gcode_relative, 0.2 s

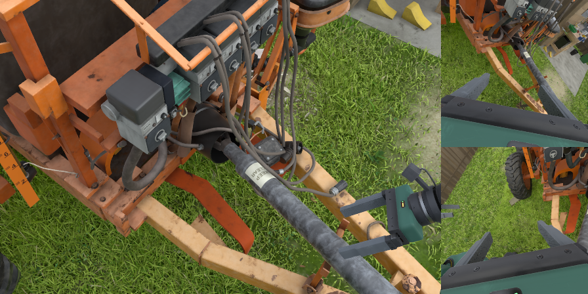R 287 -418 1342, 59 47 -66, 38 -88 -29, 102. L 408 45 1278, 34 -71 -62, -69 -64 34, 110. Camera 282 37 2201, 33 -45 -83, -80 -61 1

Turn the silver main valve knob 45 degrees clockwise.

T1 G91 G1 X34.0 Y-5.3 Z-20.6 A-5.4 B-4.5 C0.8 S98.4
T2 G91 G1 X-0.2 Y0.7 Z0.0
